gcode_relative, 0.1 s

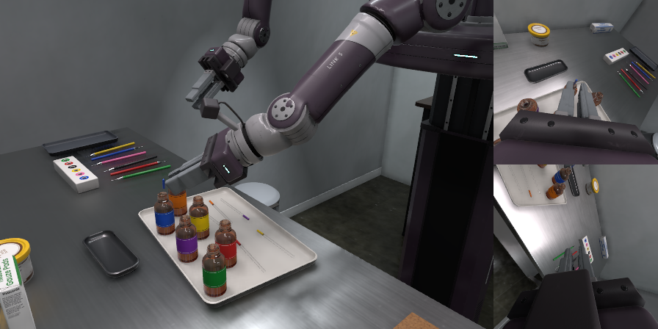R 492 -346 1025, 80 6 -59, 59 -13 80, 14. L 663 -145 953, 58 -63 -52, -67 -73 13, 13. Camera 961 411 1252, -58 -71 -40, -77 63 -1

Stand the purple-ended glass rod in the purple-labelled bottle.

T1 G91 G1 X-0.8 Y0.3 Z-0.4 A3.5 B0.1 C-2.5 S13.7
T2 G91 G1 X-4.1 Y1.8 Z2.8 A-1.6 B3.4 C1.8 S12.7
